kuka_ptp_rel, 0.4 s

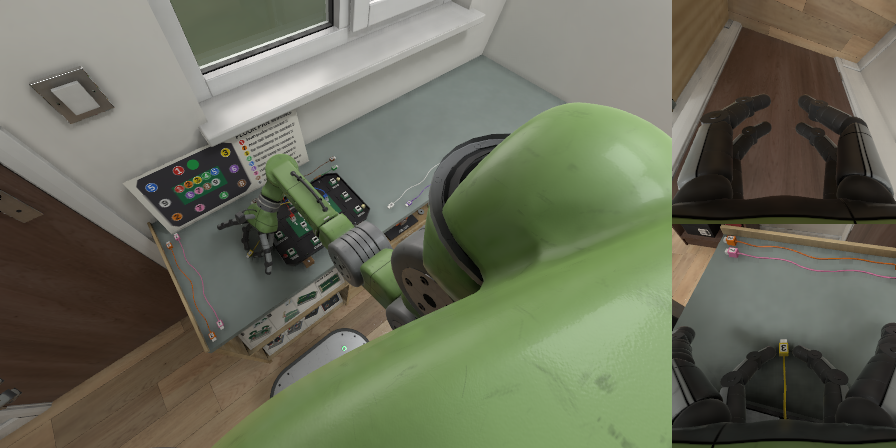R joints 0 -7 63 31 85 -120 29, 481 -23 29, -16 70 -70, 97 23 0, 126, tips 18 -98 131, 18 104 128, -18 18 147, -18 -18 146. L joints 50 -26 69 78 56 -117 -80, 426 496 147, 48 13 -87, -27 96 0, 30, tips 18 23 147, 18 -23 146, -18 -23 147, -18 23 147. Torso joints 646. Base. Camera 85 -38 735, 39 -29 -87, -60 -80 0

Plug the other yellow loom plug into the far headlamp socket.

R: PTP_REL {A1 -0.14, A2 0.19, A3 -0.61, A4 -0.02, A5 -0.37, A6 0.61, A7 -0.55}
R: SET_ring({ring_x 0.0, ring_y 1.0, ring_z 0.9})
L: PTP_REL {A1 -0.02, A2 0.07, A3 -0.02, A4 -0.07, A5 -0.02, A6 0.01, A7 0.01}
